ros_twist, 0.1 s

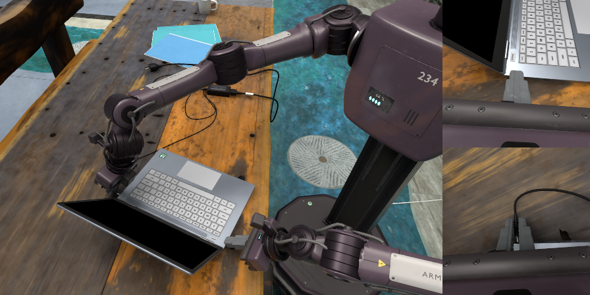R 696 -393 18, 27 -25 -93, -89 -44 -14, 7. L 531 -72 20, 35 -68 -64, -89 -45 0, 0. Camera 772 177 728, -43 -53 -73, -79 61 2

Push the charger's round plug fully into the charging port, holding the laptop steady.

right_twist: {linear: {x: -0.003, y: 0.013, z: 0.004}, angular: {x: 0.00, y: 0.00, z: 0.00}}
right_gripper: {position: 0.000}
left_twist: {linear: {x: 0.000, y: 0.000, z: 0.000}, angular: {x: 0.00, y: 0.00, z: 0.00}}
left_gripper: {position: 0.000}
